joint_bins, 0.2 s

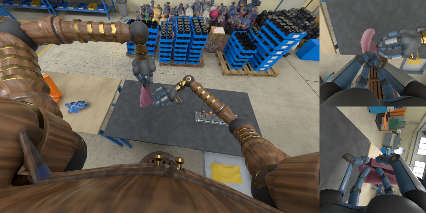R joints 37 44 -83 92 107 -77 -33, 525 109 1071, -47 78 -42, 44 62 65, 32, tips 0 -26 179, 26 0 179, 0 26 179, -26 0 179. L joints 49 98 -91 124 96 -85 -146, 555 163 1237, 0 0 -100, 75 -66 0, 0, tips 0 6 182, 13 1 184, 0 -11 184, -12 -4 181. Torso joints 514. Base. Camera 105 11 1742, 50 7 -86, 15 -99 0

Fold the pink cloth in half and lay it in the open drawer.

129 127 127 133 126 129 132 43 128 128 128 128 128 128 128 128 128 128 128 128 128 128 128 128 128 128 128 0 128 128 128 128 128 128 128 128 128 128 128 128 128 128 128 128
